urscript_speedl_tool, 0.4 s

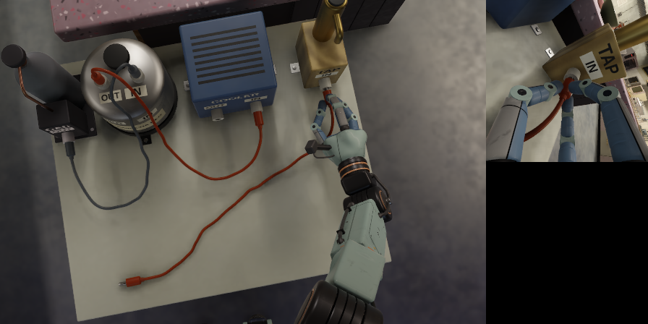R 183 1038 258, -22 31 93, 82 -46 35, 12, tips 0 -15 145, 11 5 145, -12 8 146. Base. Camera 1096, 0 99 12, 100 0 0

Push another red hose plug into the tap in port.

speedl(in_tool([0.006, 0.004, 0.018, -0.02, -0.02, -0.01]), a=5)
rq_move(213)
set_thumb([0.000, 0.000, 0.000])
set_index([0.000, 0.000, 0.000])
set_middle([0.000, 0.000, 0.000])
set_base([0.000, 0.000, 0.000])
